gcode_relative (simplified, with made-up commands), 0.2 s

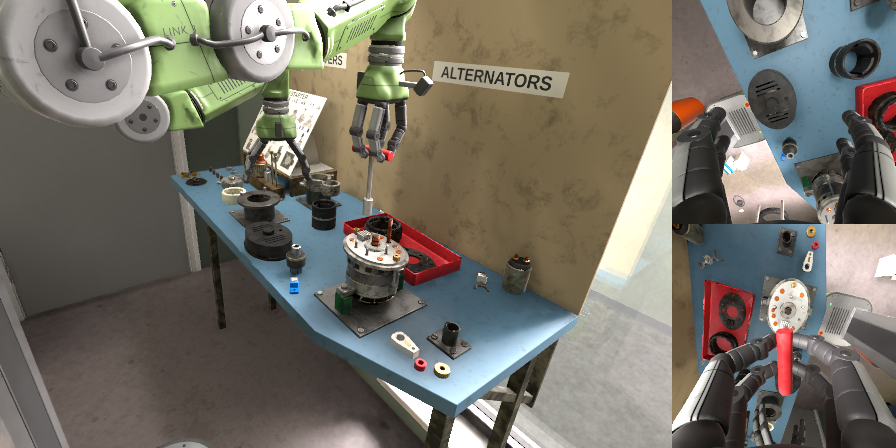R 532 -75 318, 0 0 -100, -97 -23 0, 10, tips 18 -12 146, 18 14 145, -18 14 146, -18 -12 146. L 480 226 194, 0 0 -100, 94 -34 0, 126, tips 18 73 147, 18 -74 147, -18 -74 147, -18 74 147. Base. Camera 64 -592 500, 54 73 -43, 82 -58 4

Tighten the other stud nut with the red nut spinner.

T1 G91 G1 X2.6 Y13.5 Z-10.3 A0.3 B0.3 C23.3 S0.0
